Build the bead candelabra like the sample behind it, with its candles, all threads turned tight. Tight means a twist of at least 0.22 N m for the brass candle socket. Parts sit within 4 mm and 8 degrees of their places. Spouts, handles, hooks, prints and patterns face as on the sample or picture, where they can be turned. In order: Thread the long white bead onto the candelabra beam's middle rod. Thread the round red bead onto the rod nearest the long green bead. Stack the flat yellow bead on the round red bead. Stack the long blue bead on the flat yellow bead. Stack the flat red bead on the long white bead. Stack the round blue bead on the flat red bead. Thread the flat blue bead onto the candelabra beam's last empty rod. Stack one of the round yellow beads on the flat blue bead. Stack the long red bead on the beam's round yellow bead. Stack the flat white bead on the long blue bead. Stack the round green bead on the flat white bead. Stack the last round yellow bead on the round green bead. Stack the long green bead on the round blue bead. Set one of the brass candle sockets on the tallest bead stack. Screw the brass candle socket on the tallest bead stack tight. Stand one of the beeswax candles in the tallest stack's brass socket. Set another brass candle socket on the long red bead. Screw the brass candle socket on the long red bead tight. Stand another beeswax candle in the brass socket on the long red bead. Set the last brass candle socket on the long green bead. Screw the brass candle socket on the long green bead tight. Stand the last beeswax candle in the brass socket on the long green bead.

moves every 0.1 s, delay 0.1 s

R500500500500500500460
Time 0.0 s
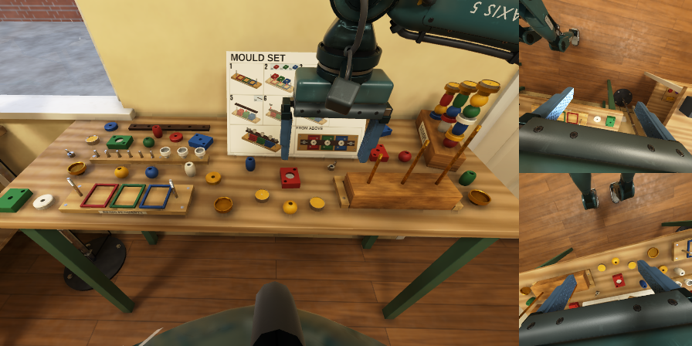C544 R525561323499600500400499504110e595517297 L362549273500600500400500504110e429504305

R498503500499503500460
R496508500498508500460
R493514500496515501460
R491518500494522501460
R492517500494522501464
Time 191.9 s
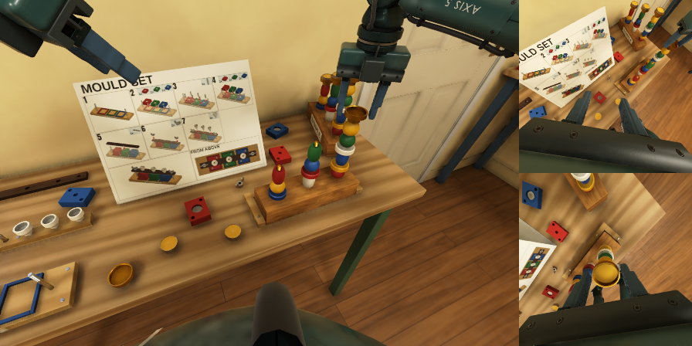C544 R550566362500600500599500485054e590520300 L453533333531582548584500446051e381534282

R500500500500443500500
R500500500500442500500
R500501500500442500500
R500500500499443501500
R500500500499443501500
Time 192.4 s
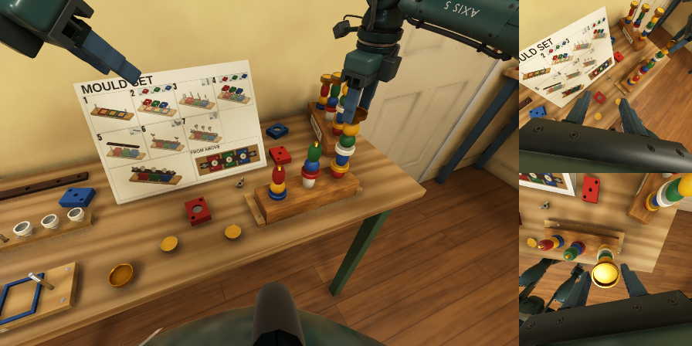C544 R550566363500600500564500577054e591521301 L453533333531582548584500446051e381534282

R500500500500443500500
R500500500500442500500
R500500500499442500500
R500500500499443501500
R500500500500443501500
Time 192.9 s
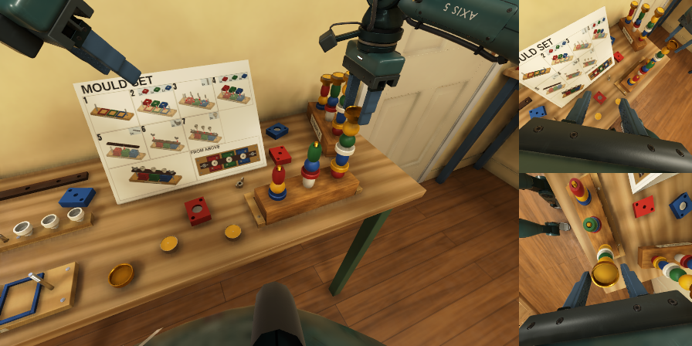C544 R550566363500600500467500594054e591523301 L453533333531582548584500446051e381534282

R500500500500443501500
R500500500499442500500
R500500500499442500500
R500500500500444500500
R500500500500461500500
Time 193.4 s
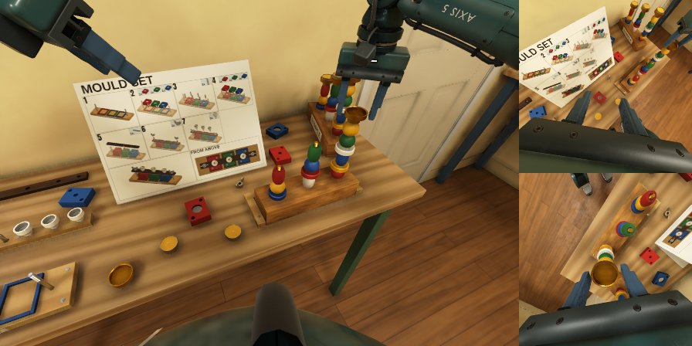C544 R549566362500600500402500521054e591524301 L453533333531582548584500446051e381534282

R500500500500483500500
hold
hold
R500500500500500500486
hold
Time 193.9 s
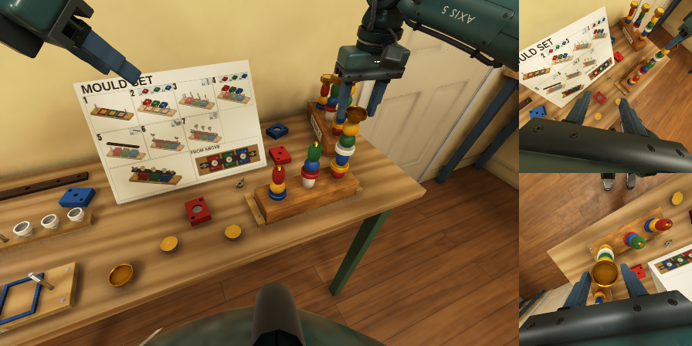C544 R549566363500600500401500486054e591525301 L453533333531582548584500446051e381534282

hold
hold
R500500500500509500500
R500500500500530500500e500496499
R500500500500548500500
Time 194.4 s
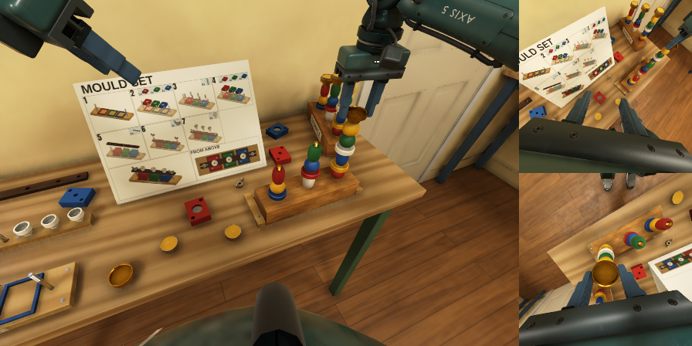C544 R550566363500600500400500490045e591525301 L453533333531582548584500446051e381534282

R500500500500556500500
R500500500501557500500
R500500500501557499500
R500500501500558499500
R500500501500558499500
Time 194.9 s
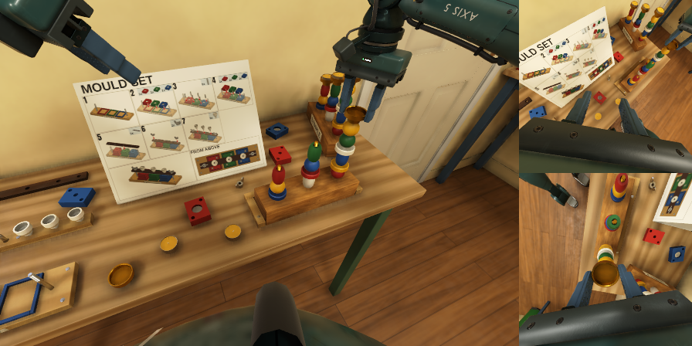C544 R550566362500600500433500575045e591523301 L453533333531582548584500446051e381534282

R500500500501558499500
R500500500501557499500e501495498
R500500500501557500500
R500500501501558500500
R500500501501558499500
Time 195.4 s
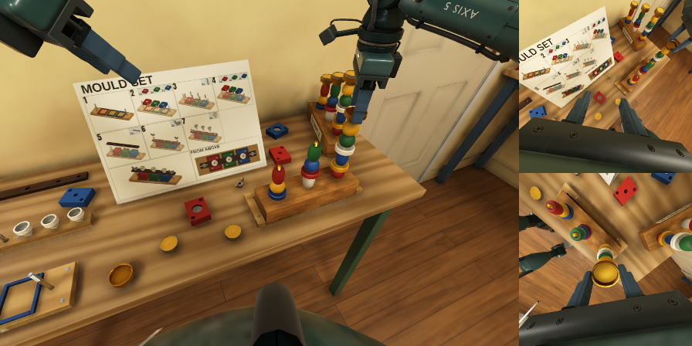C544 R550566362500600500529500596045e591522301 L453533333531582548584500446051e381534282

R500500501501557499500
R500500501501557499500
R500500501501558499500
R500500501501558498500e499493498
R501500500501557498500
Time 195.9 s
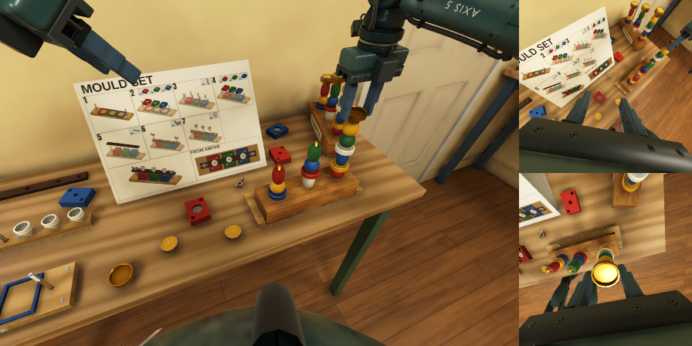C544 R550566362499600499597501524045e591521301 L453533333531582548584500446051e381534282

R501500500501557498500
R501500500500558498500
R501500500500558498500
R501500500499558498500
R501500500499557499500
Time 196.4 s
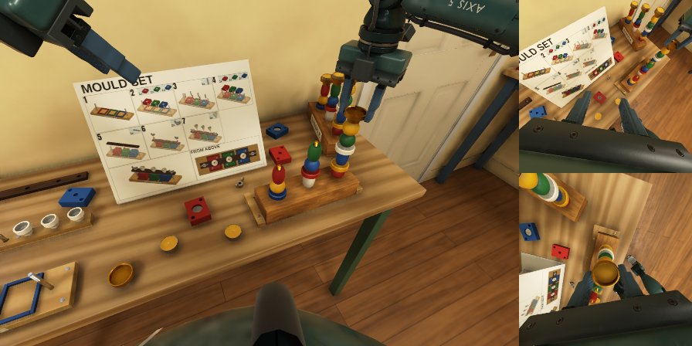C544 R550566362499600501571501430045e591519300 L453533333531582548584500446051e381534282

R500500500499557499500
R500500500499558499500
R500500500499558499500e496492499
R500500500499549499500
R500500499499528499500
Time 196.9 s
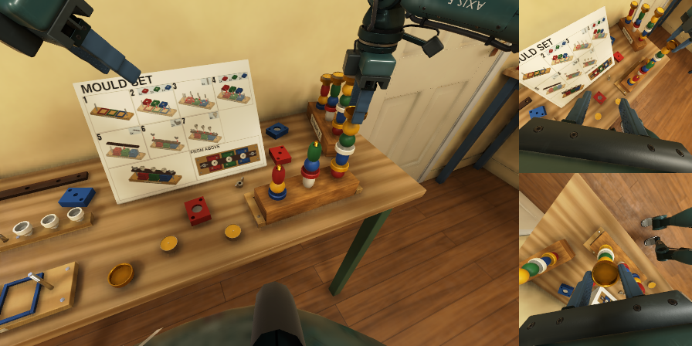C544 R549566363499600501477501403045e590516299 L453533333531582548584500446051e381534282

R500500500
hold
hold
R500500500500500501510
R500500500500500501509
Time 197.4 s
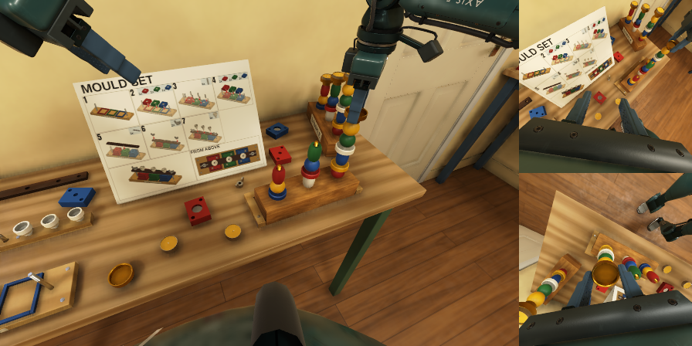C544 R550566363500600500454500411045e590515299 L453533333531582548584500446051e381534282

hold
R500500499499500500500
R500500499499492500500
R500500500500471500500
R500500501500452500500
